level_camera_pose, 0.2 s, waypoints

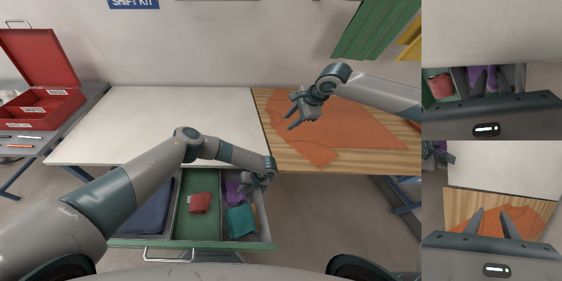R 358 445 501, 0 94 34, 0 -34 94, 50. L 168 759 304, -23 97 0, 97 23 0, 28. Base. Head 0 49. Camera 797, 0 75 66, 100 0 0
R590611375500594534500466594050 L542690326477597500597523500028 B500500500 E500500

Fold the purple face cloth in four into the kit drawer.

R589611375 L542689326477597500597523500031 E500499
